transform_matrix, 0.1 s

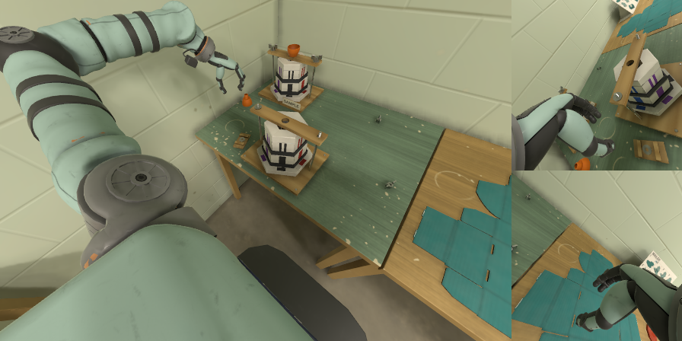R 485 -259 191, 0 0 -100, 94 -35 0, 50, tips 13 8 105, 18 71 105, 4 71 106. L 456 500 251, -4 0 -100, -86 51 3, 40, tips 13 -14 104, 17 -67 105, 3 -66 105. Base. Head 42 50. Camera 120 53 562, 37 43 -82, 66 -74 -9
right matrix: 0.345 0.939 0.000 0.485 0.939 -0.345 0.003 -0.259 0.003 -0.001 -1.000 0.191; gripper: 0.050; thumb: 0.013 0.008 0.105; index: 0.018 0.071 0.105; middle: 0.004 0.071 0.106
left matrix: -0.507 -0.861 -0.035 0.456 -0.862 0.507 0.001 0.500 0.017 0.031 -0.999 0.251; gripper: 0.040; thumb: 0.013 -0.014 0.104; index: 0.017 -0.067 0.105; middle: 0.003 -0.066 0.105
base: 0.000 0.000 0.000
head: 0.734 0.869

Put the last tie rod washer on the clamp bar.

right matrix: 0.345 0.939 0.000 0.486 0.939 -0.345 0.003 -0.259 0.002 -0.001 -1.000 0.190; gripper: 0.051; thumb: 0.013 0.008 0.104
left matrix: -0.719 -0.695 -0.023 0.455 -0.695 0.719 0.007 0.505 0.012 0.021 -1.000 0.190; gripper: 0.039; thumb: 0.012 -0.014 0.104; index: 0.017 -0.066 0.105; middle: 0.003 -0.065 0.105
